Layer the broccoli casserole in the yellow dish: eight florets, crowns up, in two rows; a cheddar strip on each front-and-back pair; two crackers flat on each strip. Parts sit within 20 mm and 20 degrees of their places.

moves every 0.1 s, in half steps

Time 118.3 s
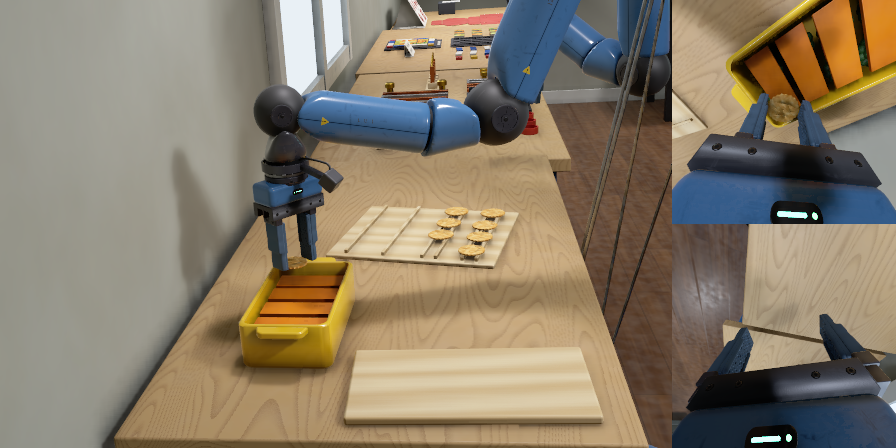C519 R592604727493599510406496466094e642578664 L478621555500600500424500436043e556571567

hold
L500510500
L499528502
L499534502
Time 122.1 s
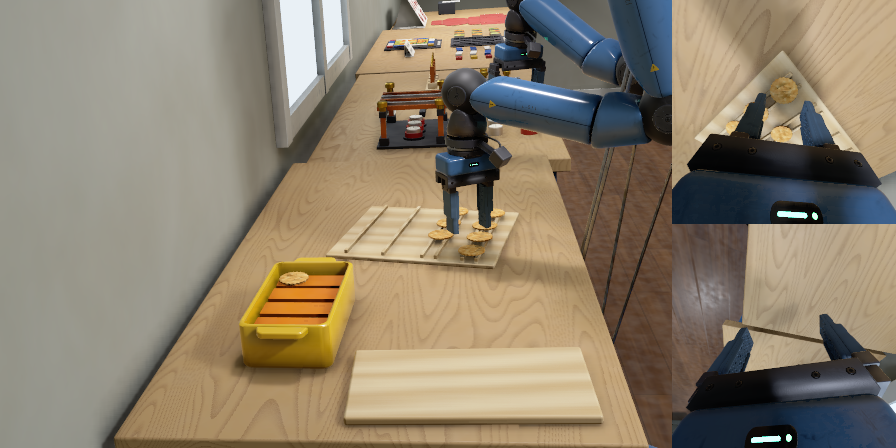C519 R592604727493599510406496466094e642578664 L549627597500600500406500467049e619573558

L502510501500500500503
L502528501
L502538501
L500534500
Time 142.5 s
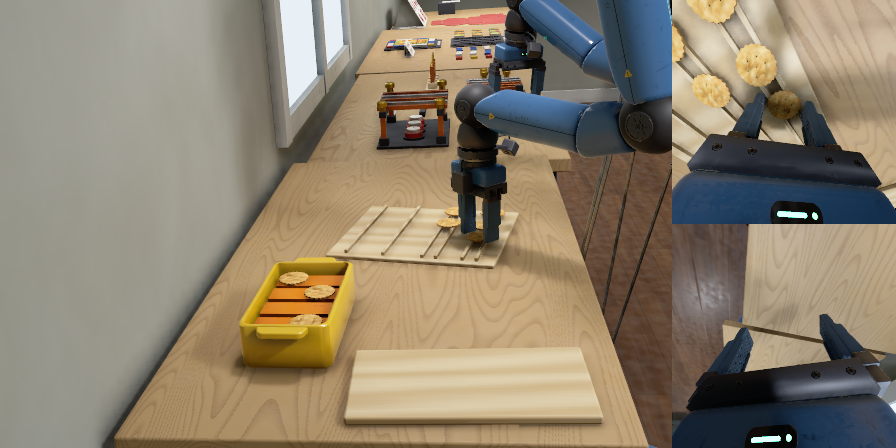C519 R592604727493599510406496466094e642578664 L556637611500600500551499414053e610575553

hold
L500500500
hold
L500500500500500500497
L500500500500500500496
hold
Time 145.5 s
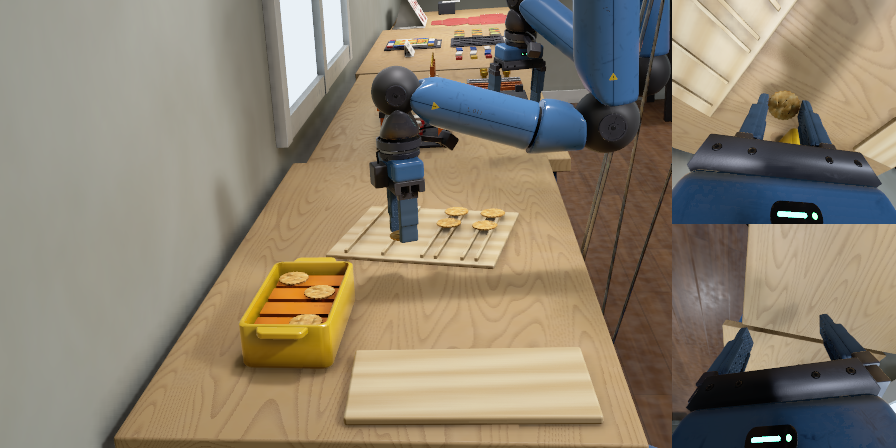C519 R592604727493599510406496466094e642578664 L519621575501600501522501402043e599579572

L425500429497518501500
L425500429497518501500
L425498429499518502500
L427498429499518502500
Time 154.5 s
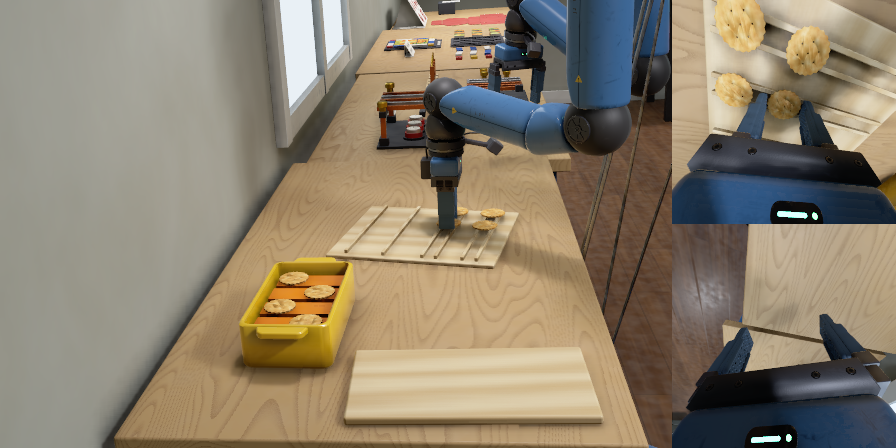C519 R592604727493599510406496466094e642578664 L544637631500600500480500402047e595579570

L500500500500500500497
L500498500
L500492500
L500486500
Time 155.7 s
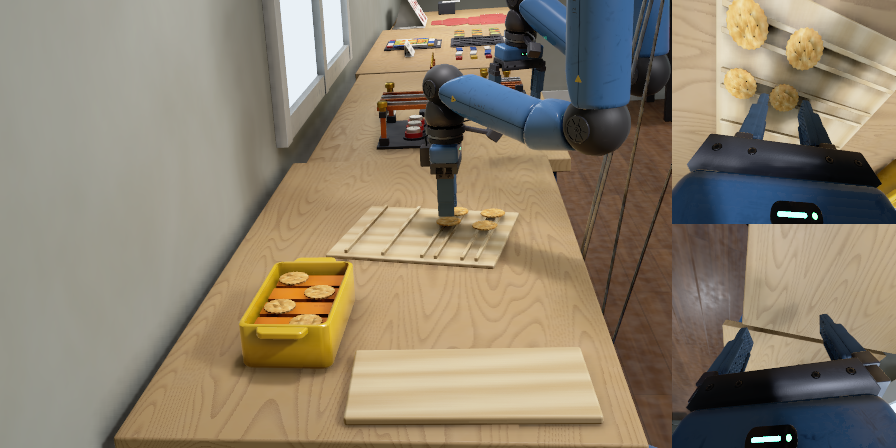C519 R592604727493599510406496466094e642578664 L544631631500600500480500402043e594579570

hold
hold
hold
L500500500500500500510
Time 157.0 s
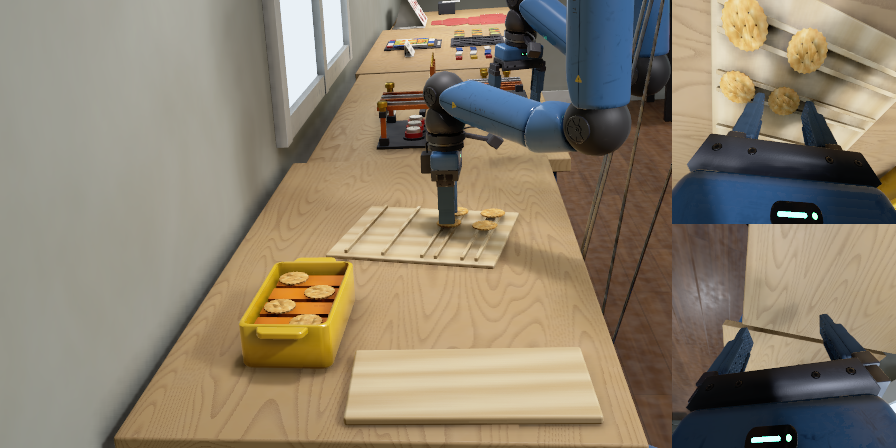C519 R592604727493599510406496466094e642578664 L544635631500600500481500402053e594579569

L500514500
hold
L500500500
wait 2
L500500500500500500497
L500500500500500500496
hold
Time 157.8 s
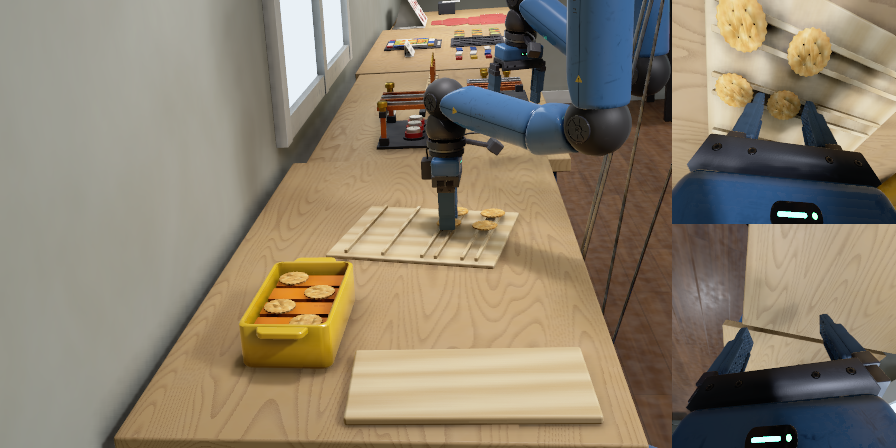C519 R592604727493599510406496466094e642578664 L544637632500600500481500402053e595579569

hold
hold
L500500500500500500497
hold
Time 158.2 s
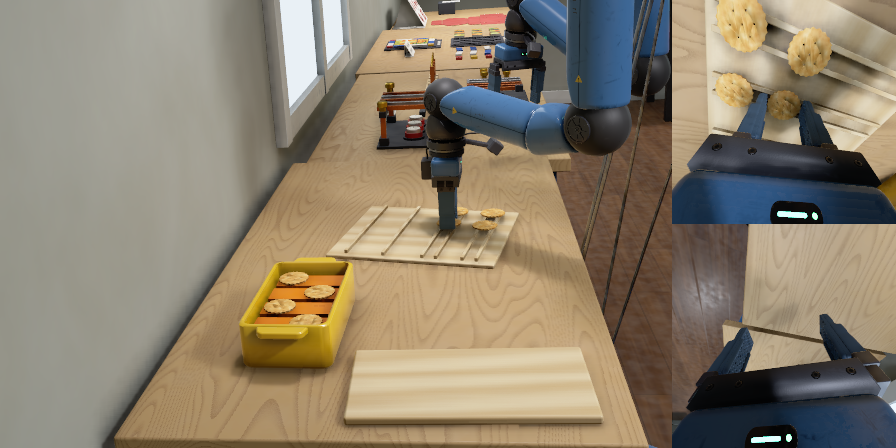C519 R592604727493599510406496466094e642578664 L544637632500600500481500402046e595579569

L500498500500500500497
hold
L500492500
L500484500
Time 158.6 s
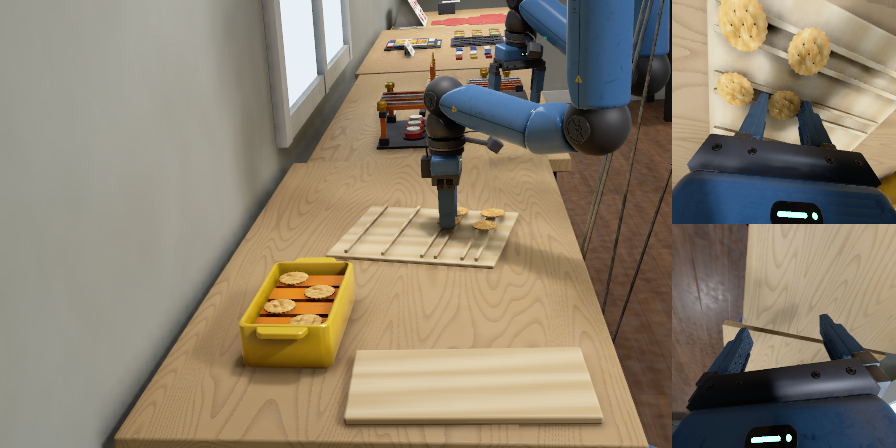C519 R592604727493599510406496466094e642578664 L544636632500600500481500402044e594579569

L500472500
L502468501
L502480501
hold
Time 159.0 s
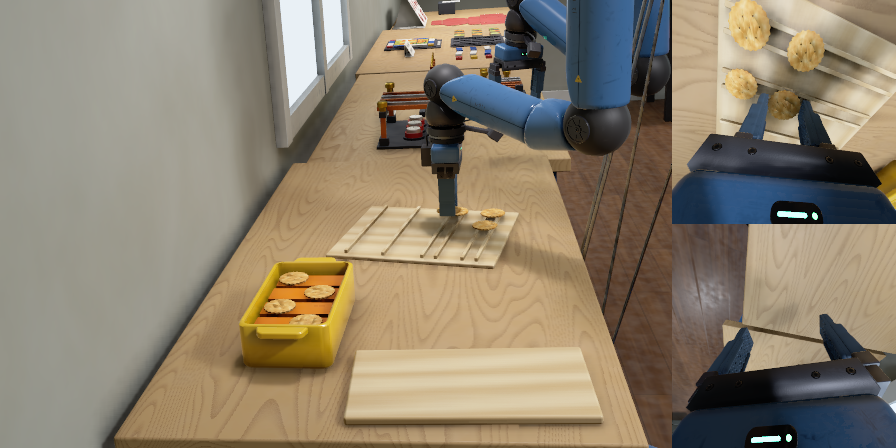C519 R592604727493599510406496466094e642578664 L544631632500600500481500402043e594579570

hold
L492484491
L482466477
L466462455
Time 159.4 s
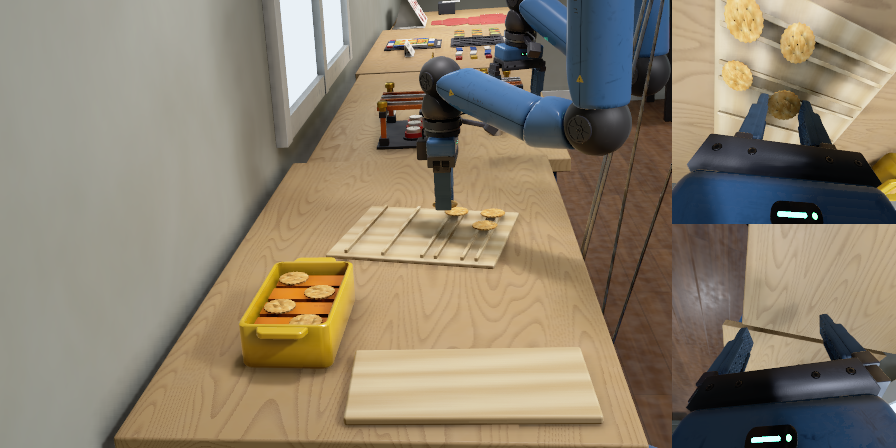C519 R592604727493599510406496466094e642578664 L542626628500600500481500402043e595579570

L450468435
L439478423
L435486417500498500500
L434492415
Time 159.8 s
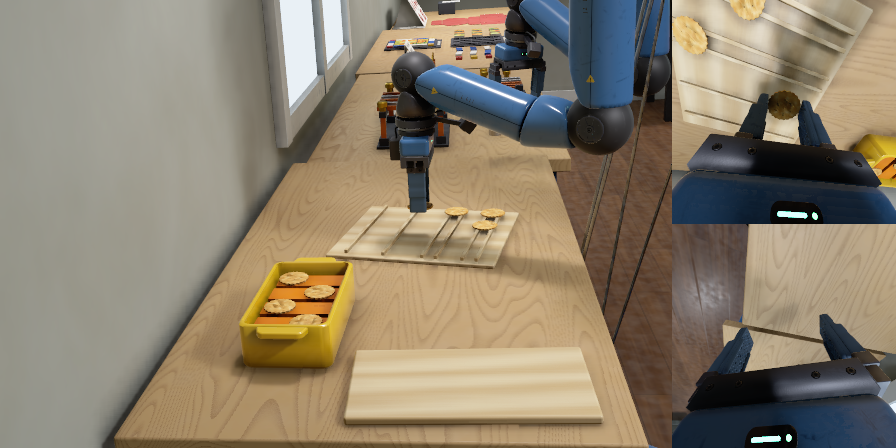C519 R592604727493599510406496466094e642578664 L528622611500600501482501402043e596579570

L434496415
L432498414
L432500414
L432500414
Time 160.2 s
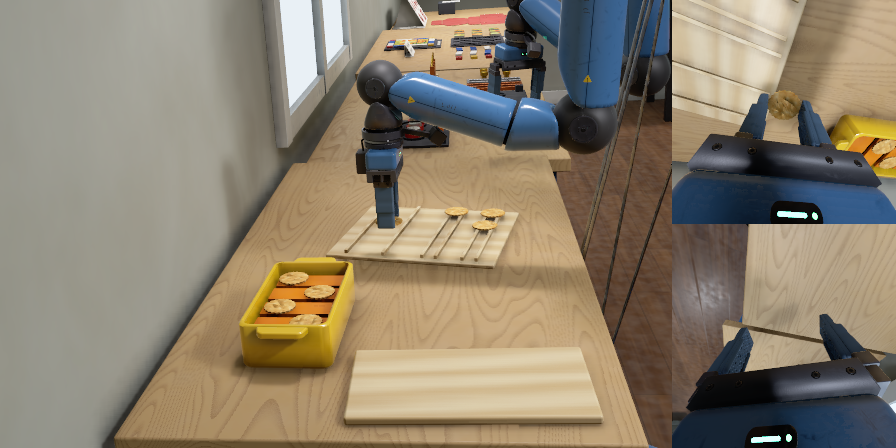C519 R592604727493599510406496466094e642578664 L513621592500600501482501402043e590579573

L432500414497498501500
L432500414
L431500416
L431500416
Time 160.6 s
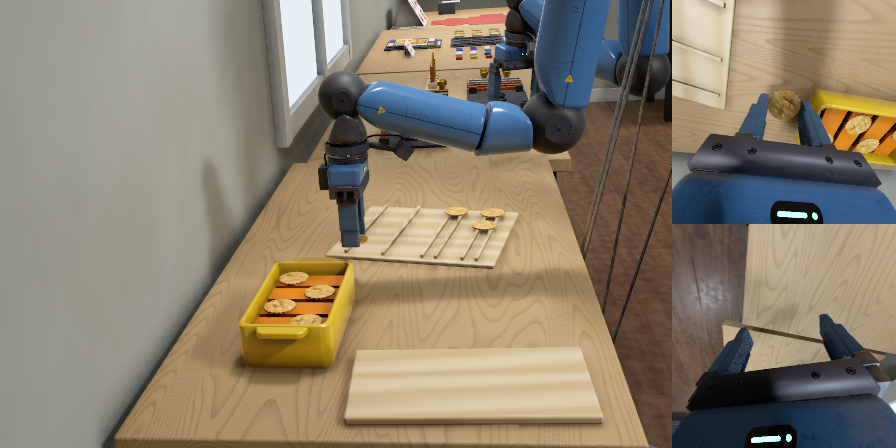C519 R592604727493599510406496466094e642578664 L499621573500600500483500401043e579578573

L432500414
L432498414
L432498414500498500500
L436500420
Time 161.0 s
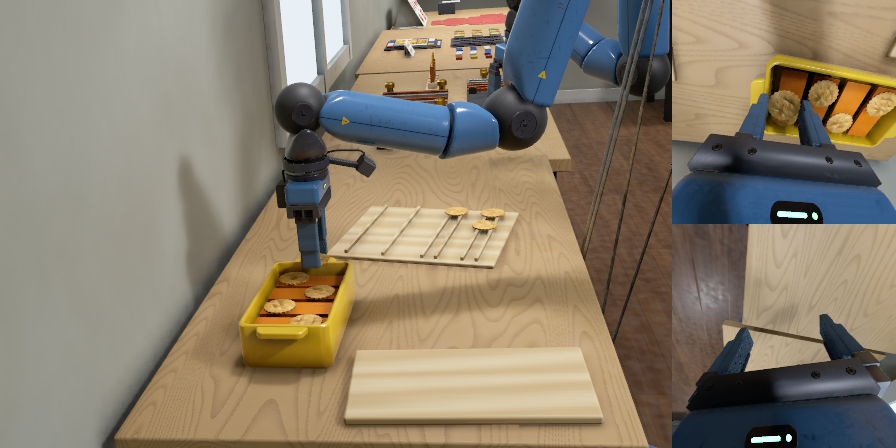C519 R592604727493599510406496466094e642578664 L484621554501600501484501401043e563574568

L442500428
L455498445
L472498465
L487498483
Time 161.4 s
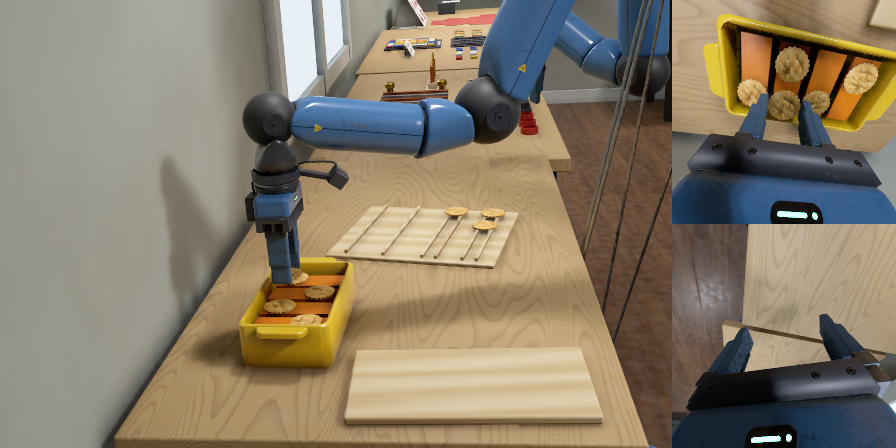C519 R592604727493599510406496466094e642578664 L475621544501600501484501401043e553569563

hold
hold
hold
L500500500
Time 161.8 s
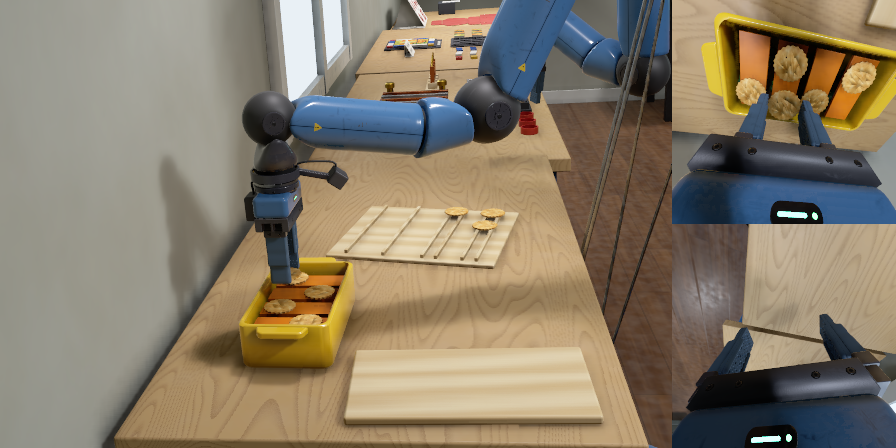C519 R592604727493599510406496466094e642578664 L475621544500600500484500401043e552569563

L498504499
L498518499
L499528502
L499524502
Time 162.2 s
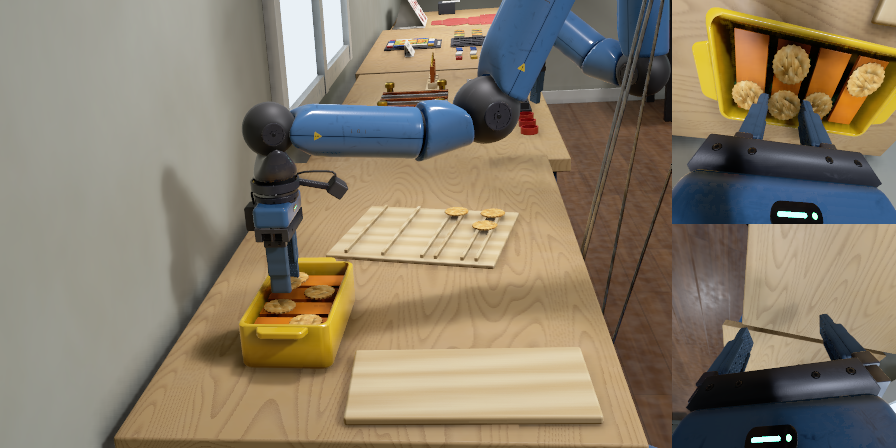C519 R592604727493599510406496466094e642578664 L475626544500600500484500401043e552569563

L500514500
hold
hold
L500500500499500502505
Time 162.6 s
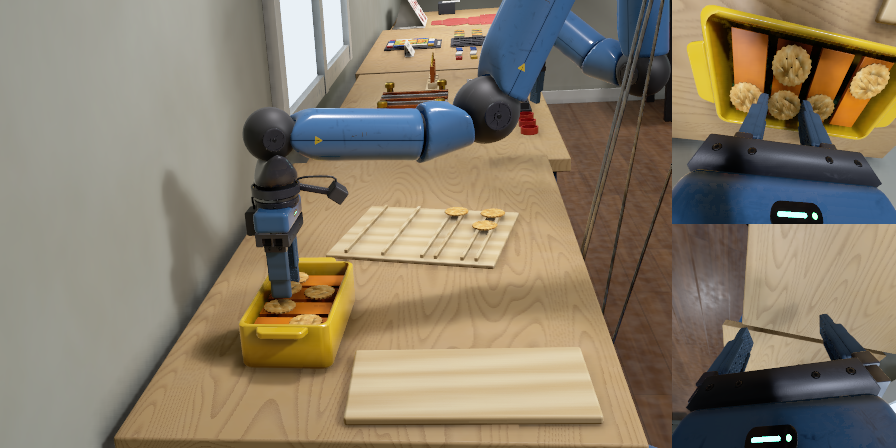C519 R592604727493599510406496466094e642578664 L475627544500600500484500401043e552569563

hold
hold
hold
hold
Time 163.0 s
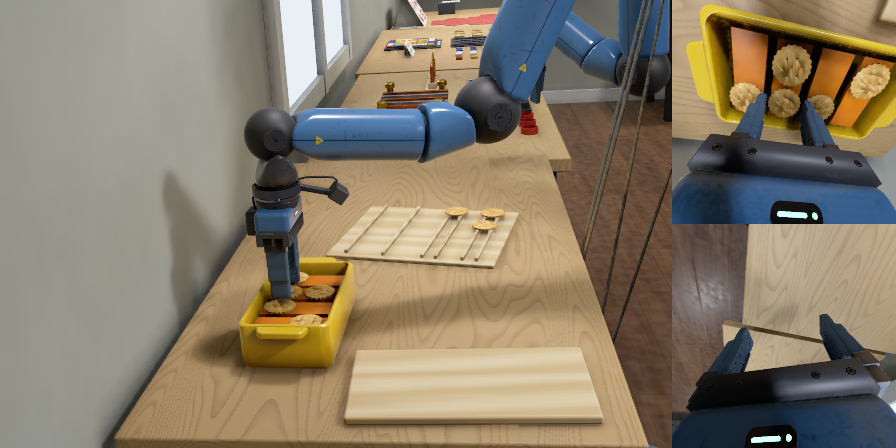C519 R592604727493599510406496466094e642578664 L475627544500600500484500401048e553569563

L502488501
L502470501
L513466513
L530474529
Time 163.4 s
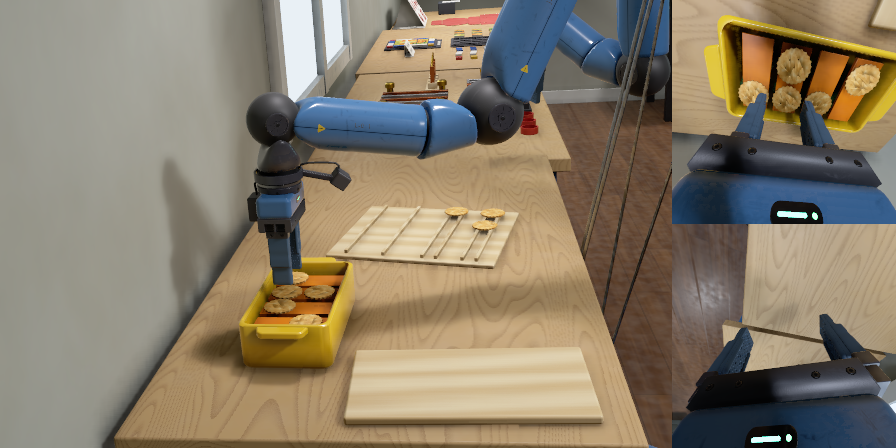C519 R592604727493599510406496466094e642578664 L477621546499600500484500401048e554570564

L550486546501498498500
L566492562
L577498574
L580500575
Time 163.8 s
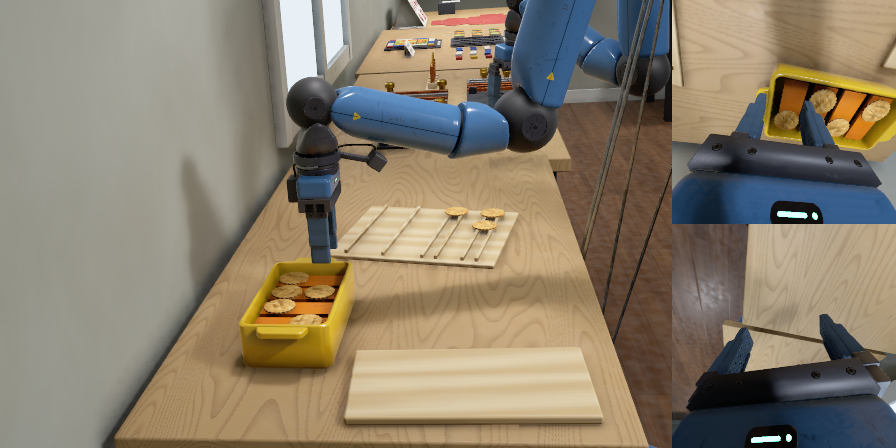C519 R592604727493599510406496466094e642578664 L492620560500600500485500401048e567575569

L580500575500498500500
L578500575
L577502574
L578504575
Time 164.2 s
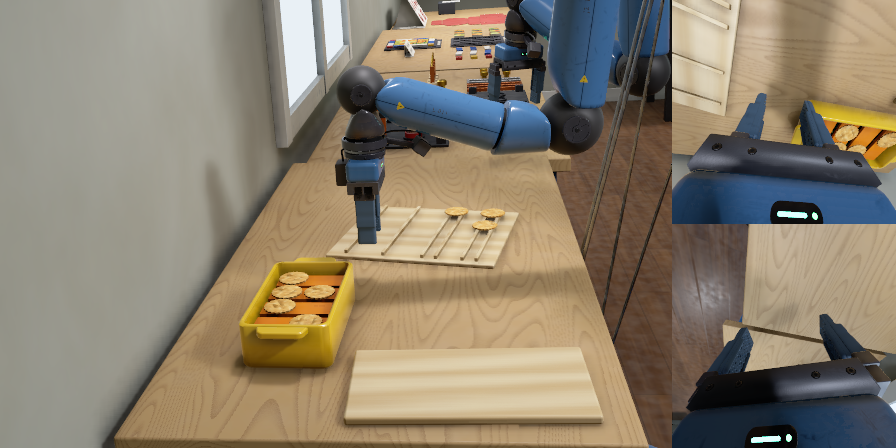C519 R592604727493599510406496466094e642578664 L509620577499600499486499401048e585579573

L578508575501498498500
L578510575
L578512575
L578516575
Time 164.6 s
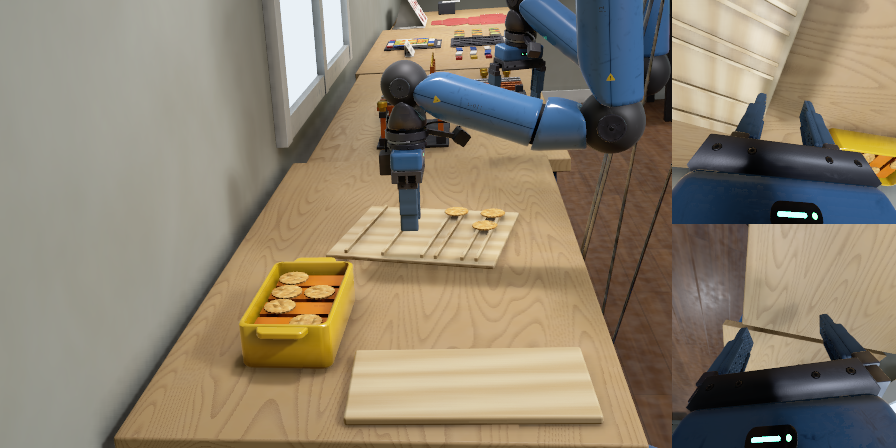C519 R592604727493599510406496466094e642578664 L527622593500600499487499401048e600578571

L578518575502498501500
L577518574
L577516574503498499500
L578514576
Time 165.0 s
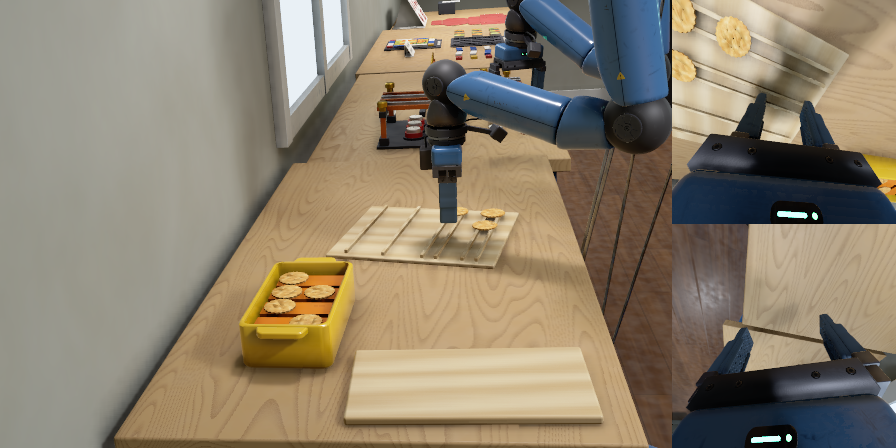C519 R592604727493599510406496466094e642578664 L542625607499600499488499401048e607577562

L575512573
L572512568
L557508557501498498500
L539502542
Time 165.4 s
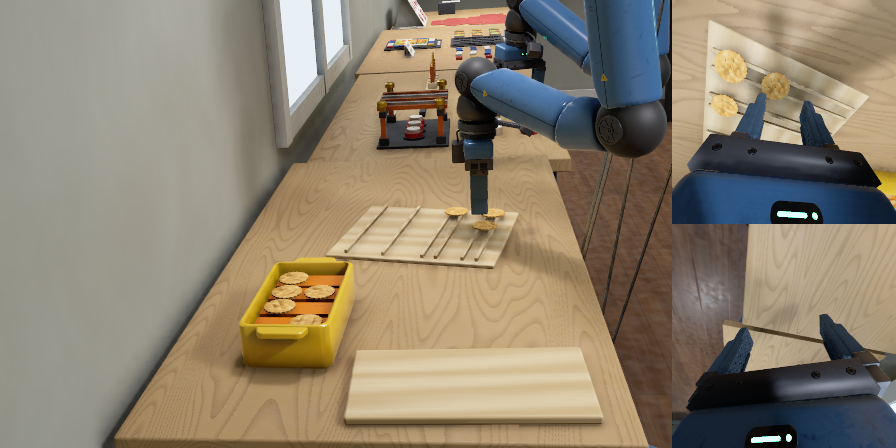C519 R592604727493599510406496466094e642578664 L558627623500600499489499401048e603577557

L523500527
hold
hold
L500504500502500501504
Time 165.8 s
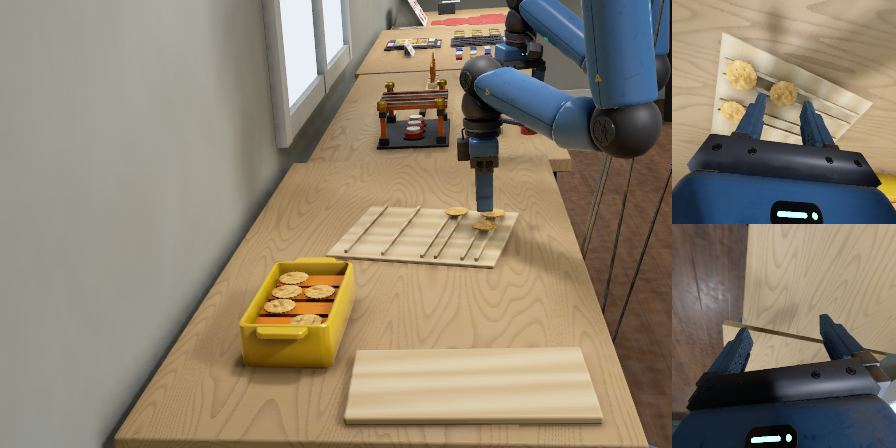C519 R592604727493599510406496466094e642578664 L560627625500600500489500401048e601577557

L500520500
L500536500500500500500
L500538500
L499530502
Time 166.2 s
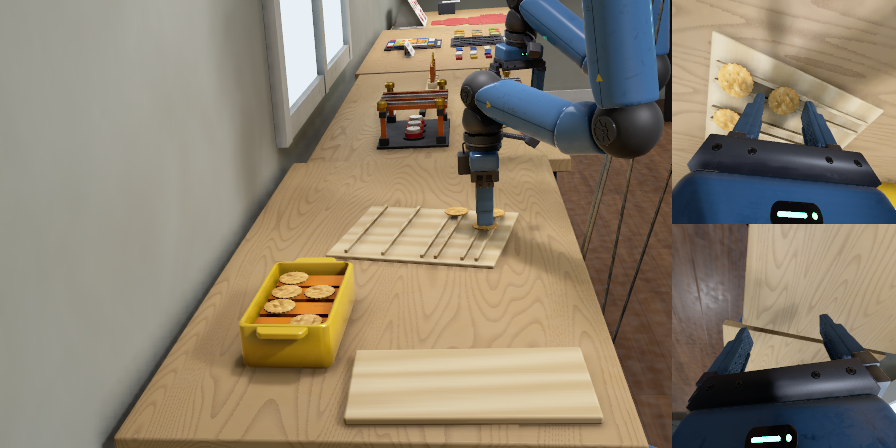C519 R592604727493599510406496466094e642578664 L560635625500600500489500401052e602577557

L500522500
L500514500
hold
hold
hold
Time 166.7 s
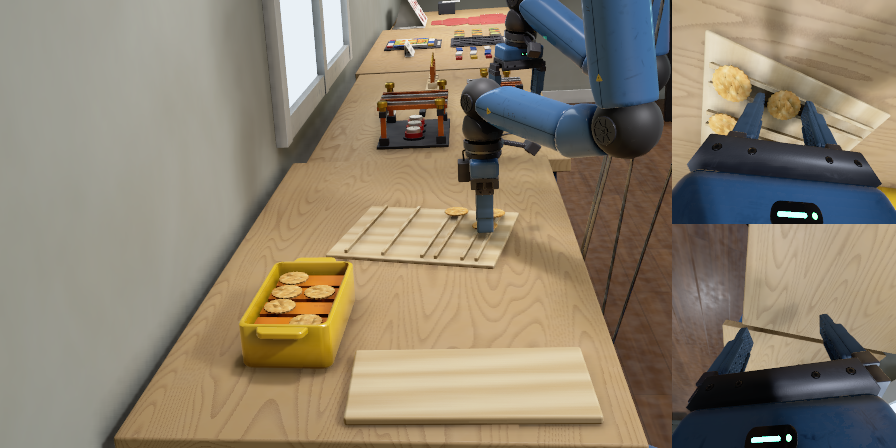C519 R592604727493599510406496466094e642578664 L560637625500600500489500401052e602577557

L500500500500500500497
L500500500500500500496
hold
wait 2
L500500500500500500497
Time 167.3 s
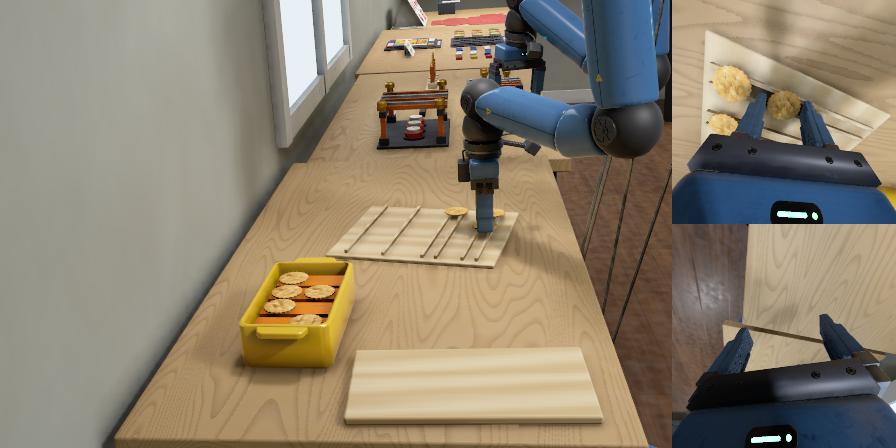C519 R592604727493599510406496466094e642578664 L560637625500600500489500401048e602577557

hold
L500500500500500500497
L500496500
L500490500
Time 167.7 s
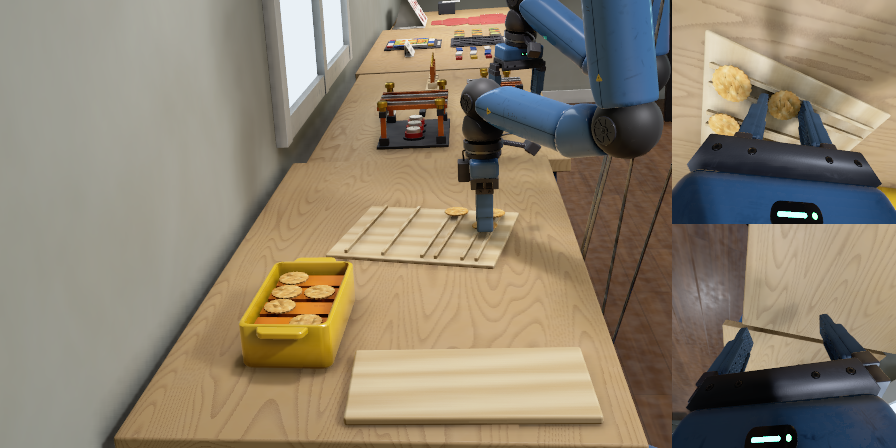C519 R592604727493599510406496466094e642578664 L560637625500600500489500401044e602577557

L500480500
L500468500
L501472498
L500486500
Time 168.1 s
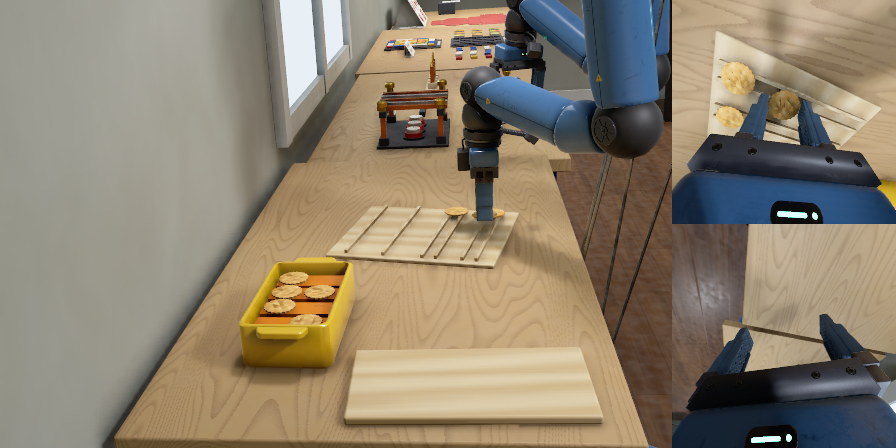C519 R592604727493599510406496466094e642578664 L560631625500600500489500401043e602577557

hold
hold
L499496497
L494482492
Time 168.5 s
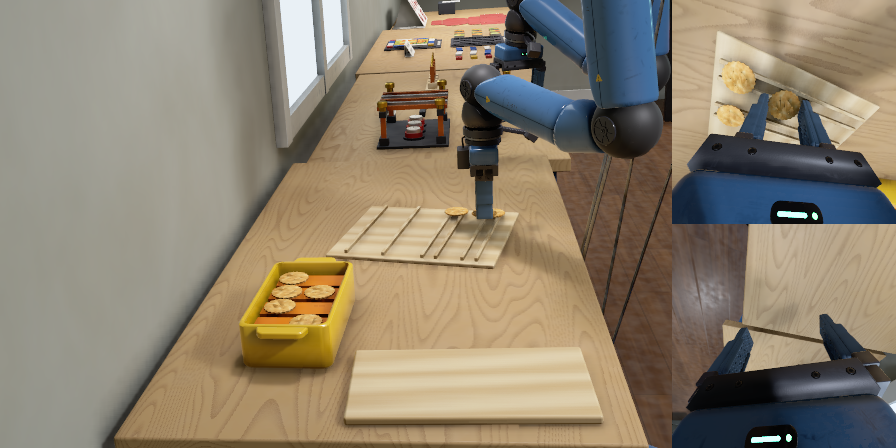C519 R592604727493599510406496466094e642578664 L560631625500600500489500401043e602577557

L485468480
L468466458
L451468437
L440476425500502500500
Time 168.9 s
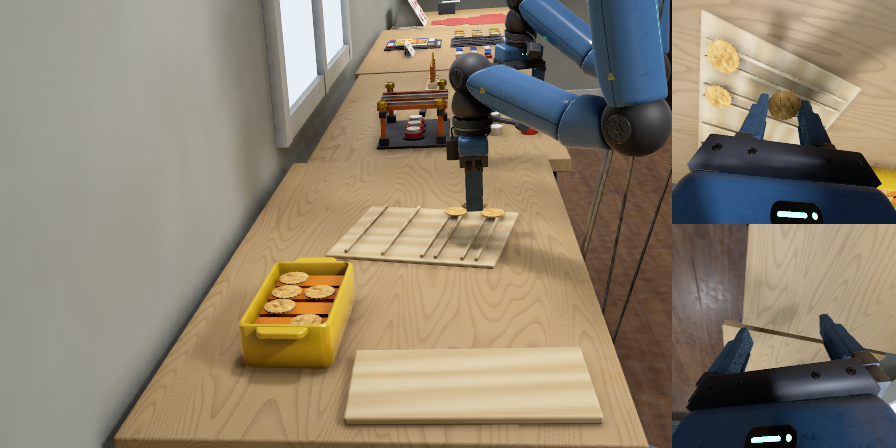C519 R592604727493599510406496466094e642578664 L553624616500600500489500401043e606576557

L436486420
L435492415
L434496415
L433498417497502501500
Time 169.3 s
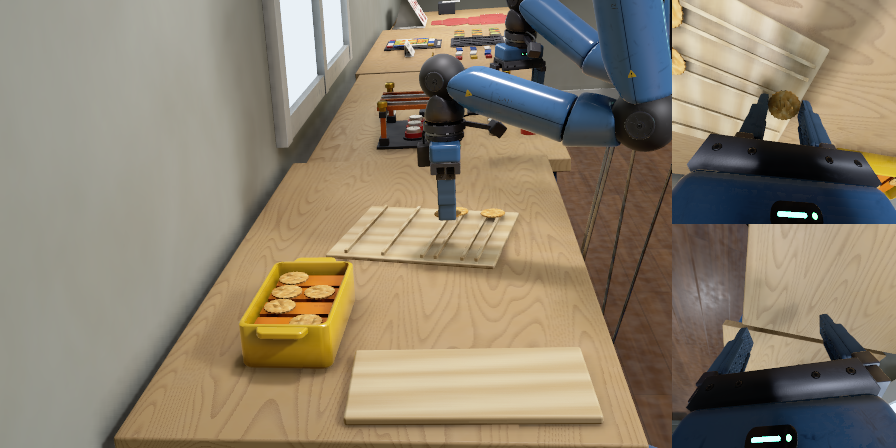C519 R592604727493599510406496466094e642578664 L539621598500600501488501401043e610577564

L433500417
L434500415
L434500415
L432500414497502501500
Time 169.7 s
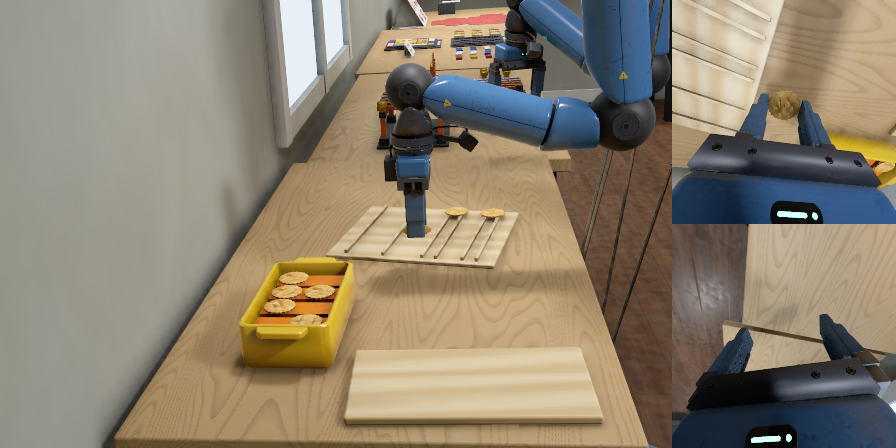C519 R592604727493599510406496466094e642578664 L525621579500600501487501401043e602578572

L432500414
L433500417
L433500417
L432500414500502500500
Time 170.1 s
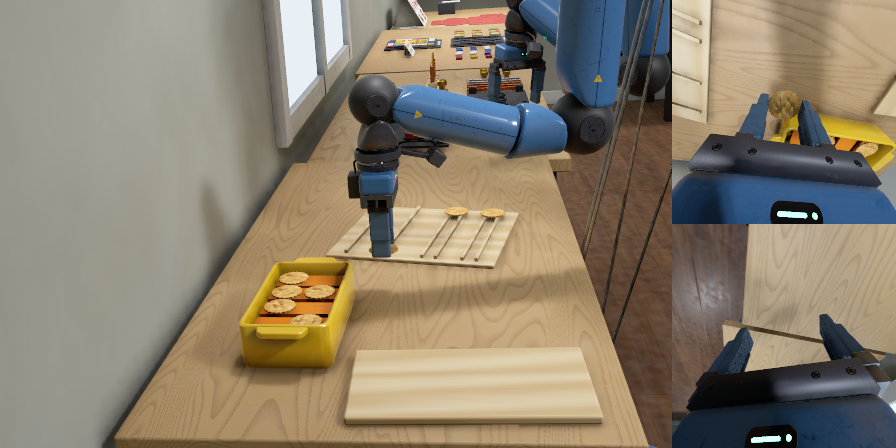C519 R592604727493599510406496466094e642578664 L510622561500600500486500401043e587579572

L432498414
L433498417497502501500
L433500417
L438500420
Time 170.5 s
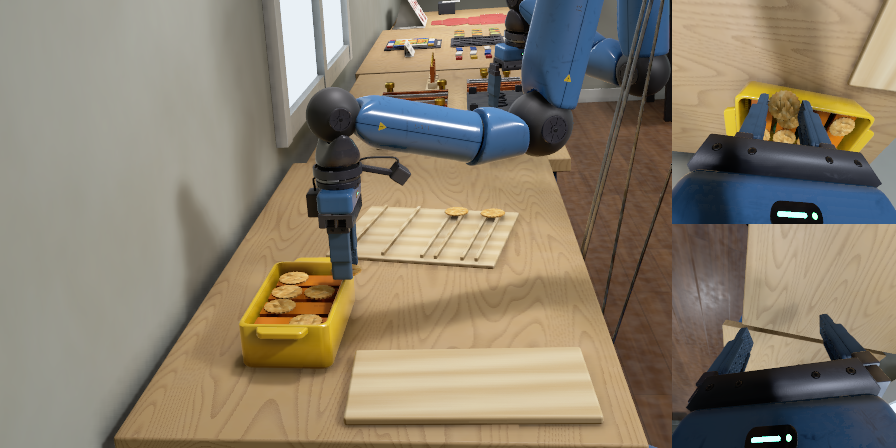C519 R592604727493599510406496466094e642578664 L497622545500600500485500401043e570576566

L444498429
L456498448
L472498465
L487498483
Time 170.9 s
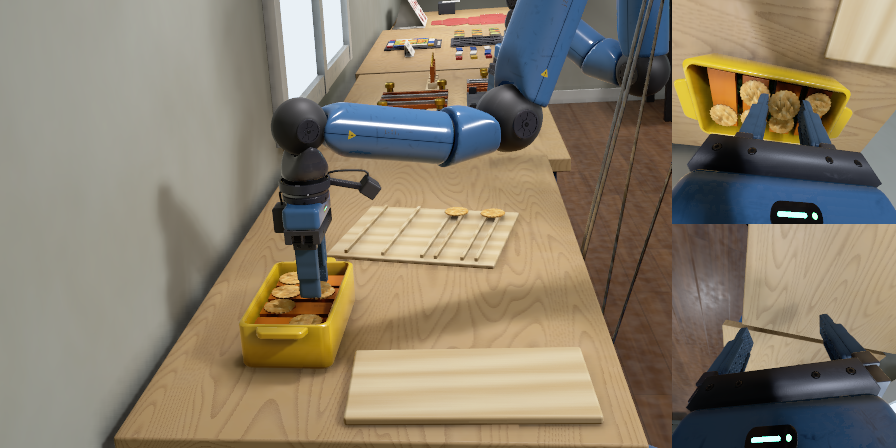C519 R592604727493599510406496466094e642578664 L486622530500600500485500401043e559572560

hold
hold
L500498500500502500500
hold
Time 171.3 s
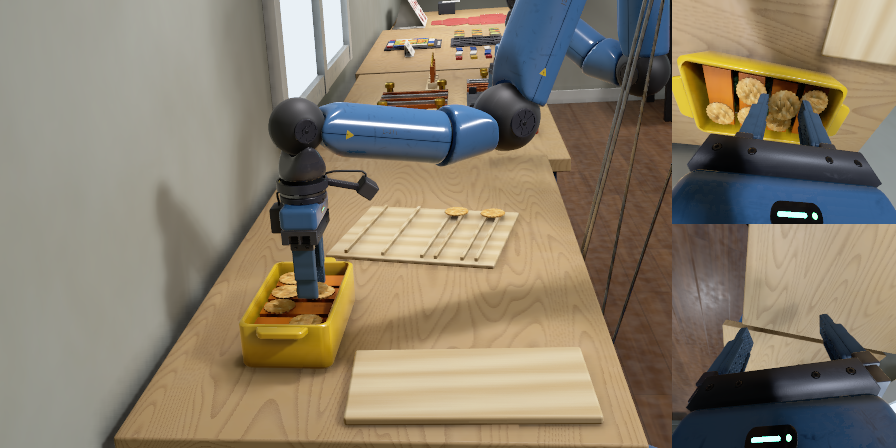C519 R592604727493599510406496466094e642578664 L485621529500600500484500401043e559571559

hold
L500516500
L499530502
L499526502
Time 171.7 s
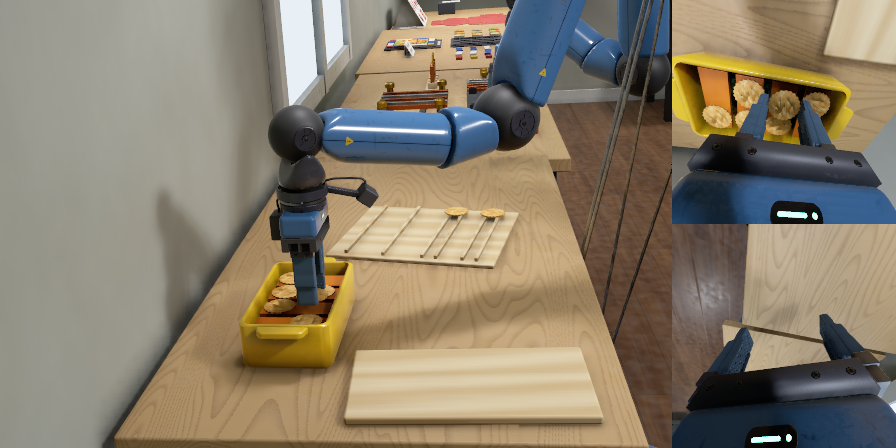C519 R592604727493599510406496466094e642578664 L485625529500600500484500401043e559572559

L500514500
L500506500
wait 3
L500500500500500500505
hold
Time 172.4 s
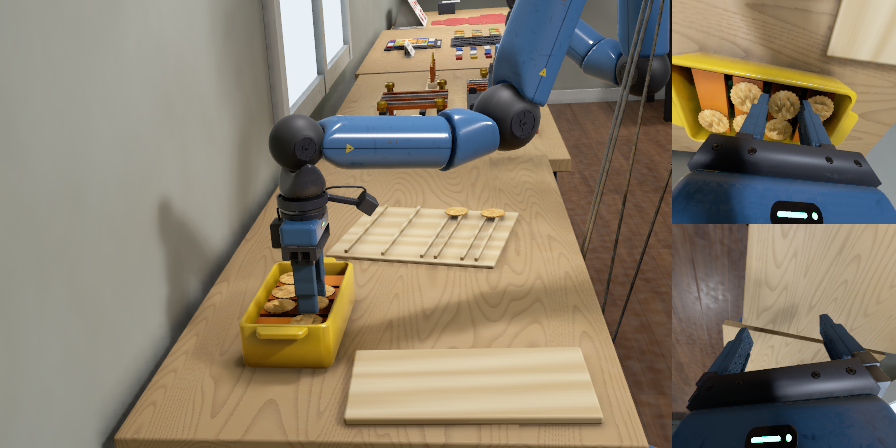C519 R592604727493599510406496466094e642578664 L485627530500600500484500401043e559572559

hold
hold
hold
hold
